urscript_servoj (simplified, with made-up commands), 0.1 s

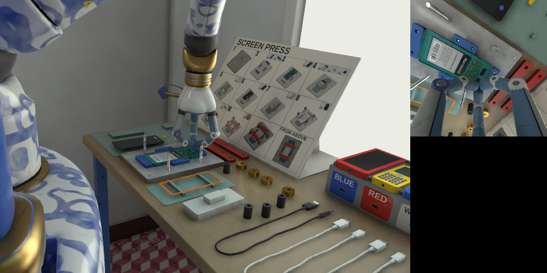R joints -85 -55 -127 105 -57 51 62, 320 -381 34, 1 0 -100, 25 -97 0, 4, tips 0 -9 133, 9 5 133, -9 5 133. Torso joints 527. Base. Camera -441 -117 359, 88 -33 -35, -33 -94 6
servoj([-1.4885, -0.9611, -2.2084, 1.8294, -0.9866, 0.8943, 1.0746])
rq_move(249)
set_thumb([0.000, -0.009, 0.133])
set_index([0.009, 0.005, 0.133])
set_middle([-0.009, 0.005, 0.133])
set_torso([0.527])
set_base([0.000, 0.000, 0.0000])

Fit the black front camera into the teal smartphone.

servoj([-1.4948, -0.9743, -2.2229, 1.8288, -0.9997, 0.8844, 1.0807])
rq_move(255)
set_thumb([0.000, -0.006, 0.131])
set_index([0.005, 0.003, 0.130])
set_middle([-0.005, 0.002, 0.130])
